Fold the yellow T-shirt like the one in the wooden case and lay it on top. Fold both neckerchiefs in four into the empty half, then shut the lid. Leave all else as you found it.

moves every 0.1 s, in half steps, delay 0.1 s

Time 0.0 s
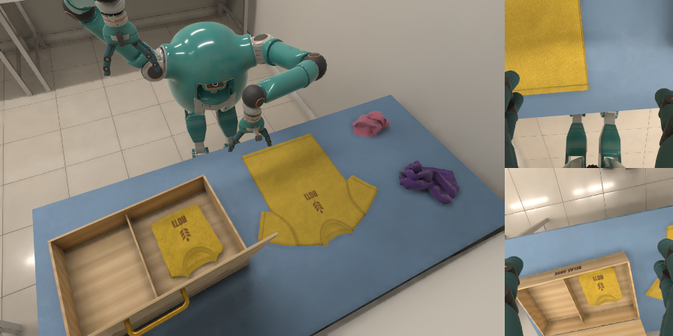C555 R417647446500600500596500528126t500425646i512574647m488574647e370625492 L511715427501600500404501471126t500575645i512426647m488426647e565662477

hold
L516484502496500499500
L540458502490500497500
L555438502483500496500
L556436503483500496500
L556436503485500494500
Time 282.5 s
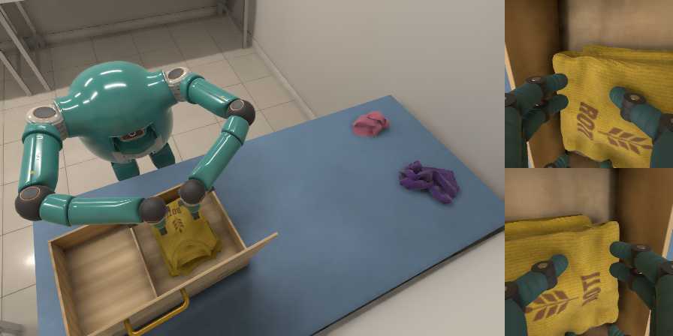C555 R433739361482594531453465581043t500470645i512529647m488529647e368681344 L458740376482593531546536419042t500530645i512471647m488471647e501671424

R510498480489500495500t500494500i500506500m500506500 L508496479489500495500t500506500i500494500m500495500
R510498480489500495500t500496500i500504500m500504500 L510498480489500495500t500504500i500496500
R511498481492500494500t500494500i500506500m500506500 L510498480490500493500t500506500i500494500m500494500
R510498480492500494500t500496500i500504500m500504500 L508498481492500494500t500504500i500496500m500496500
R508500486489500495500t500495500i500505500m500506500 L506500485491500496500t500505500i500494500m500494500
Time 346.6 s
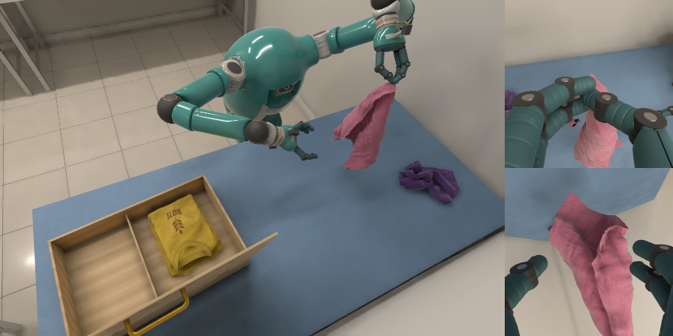C555 R564694417584547526486472595075t500454646i512547647m488546647e445673428 L611634425521562424403502475000t500500641i512498643m488496645e643635517

R513502509506506499500t500495499i500502499m500503499 L503498495500482500500
R511502508504506498500t500497500i500499500m500499500 L502498497500484500500
R509502509503504500500t500498500i500501500m500501500 L502498497500486500500
R507500507503504500500m500501500 L502500497500488500500
R508500506 L501500498500488500500
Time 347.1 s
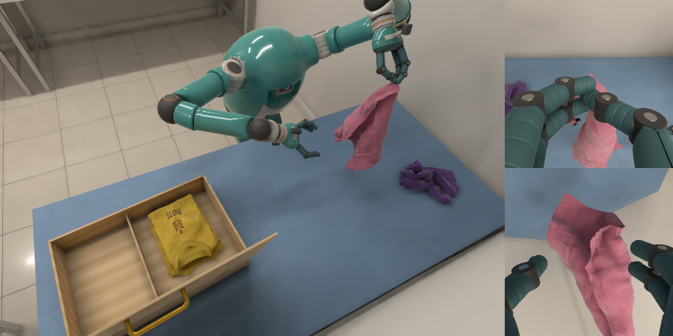C555 R566694420586546524490469595080t500450646i512548647m488547647e445673428 L612634424531562428408501461000t500500641i512498643m488496645e638633515

R507502505503502500500 L501498498500490500500
R505502503503502500500 L501498498500494500500
L501500498501496498500
hold
R500498500 L500500500500500500500
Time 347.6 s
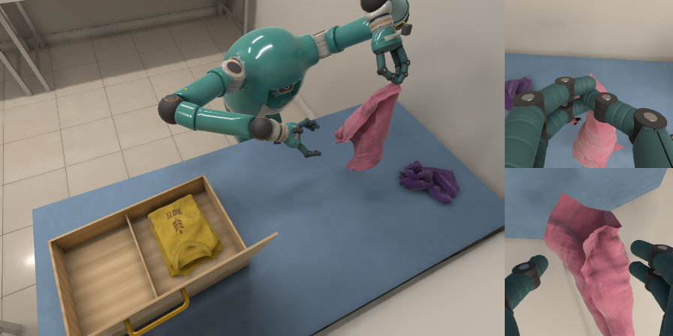C555 R568694420586545524491467594080t500451646i512548647m488548647e446673428 L612634424536562430410502456000t500500641i512498643m488496644e636632514

hold
hold
hold
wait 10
R504502501
R510504503t500505500i500497500m500497500
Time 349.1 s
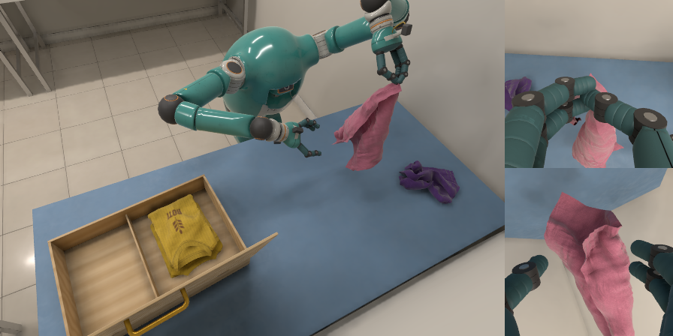C555 R568694420586545523491468594080t500451646i512548647m488548647e446673427 L612634424535562430410502456000t500500641i512498643m488496644e637632514

R515504503t500503500
R517504504t500506500i500495500m500495500
R521504505t500516498i500488499m500488499
R525506506t500502500i500495500m500495500
R530506507t500500499i500499500m500499500
